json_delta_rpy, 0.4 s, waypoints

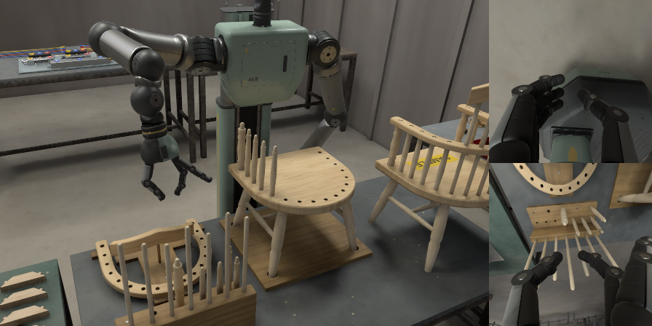R 585 -433 983, 23 12 -96, -14 99 9, 23, tips 0 -22 145, 23 99 132, 0 20 147, -23 101 131. L -140 295 322, 0 -2 -100, 100 1 0, 20, tips 0 20 145, 23 -18 146, 0 -18 146, -23 -18 146. Base. Camera 1491 -552 1566, -83 29 -48, 32 95 3

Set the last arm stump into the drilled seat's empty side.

{"right": {"position": {"x": 23.8, "y": 0.1, "z": -155.9}, "rotation": {"roll": 0.0, "pitch": -0.2, "yaw": 0.0}, "thumb": {"thumb_x": 0.0, "thumb_y": -0.1, "thumb_z": 0.0}, "index": {"index_x": 0.0, "index_y": 3.4, "index_z": -3.5}, "middle": {"middle_x": 0.0, "middle_y": -0.2, "middle_z": -0.1}, "ring": {"ring_x": 0.0, "ring_y": 3.0, "ring_z": -2.1}}, "left": {"position": {"x": 0.0, "y": 0.1, "z": -0.2}, "rotation": {"roll": -0.1, "pitch": 0.0, "yaw": 0.0}, "thumb": {"thumb_x": 0.0, "thumb_y": -0.1, "thumb_z": 0.1}, "index": {"index_x": 0.0, "index_y": -0.9, "index_z": 0.4}, "middle": {"middle_x": 0.0, "middle_y": -0.8, "middle_z": 0.4}, "ring": {"ring_x": 0.0, "ring_y": -0.8, "ring_z": 0.4}}, "base": {"forward": 0.0, "left": -0.1, "turn_left": 0.0}}
